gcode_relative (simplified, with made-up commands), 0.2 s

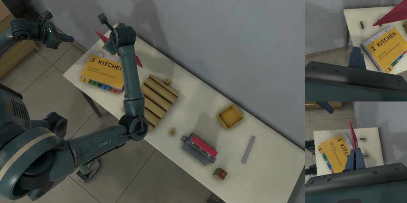R 542 -62 1012, 21 54 -81, 97 2 26, 4. L 481 139 923, 62 -33 -71, -47 -89 1, 0. Base. Camera 185 -458 1755, 30 14 -94, 57 -82 6

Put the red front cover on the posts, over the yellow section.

T1 G91 G1 X-18.0 Y8.1 Z-12.9 A0.1 B-8.1 C1.9 S0.0
T2 G91 G1 X0.0 Y0.0 Z0.0 A0.0 B0.0 C0.0 S0.5
